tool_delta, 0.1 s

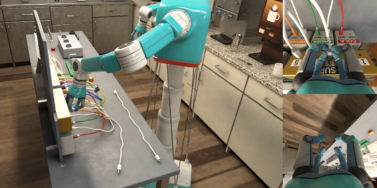R 15 637 1752, -19 97 14, -97 -17 -15, 38, tips 0 -25 123, 26 0 123, 0 26 123, -26 0 123. L -266 697 976, -23 97 -11, 91 17 -39, 13, tips 0 11 121, 12 0 121, 0 -16 123, -15 0 123. Base. Camera 881, 3 52 85, 100 -6 0

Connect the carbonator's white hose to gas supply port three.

R500501500500500500499t500500500i500500500m500500500r500500500 L499500500501499500497t500509501i506500500m500499498r498500498 B500500500
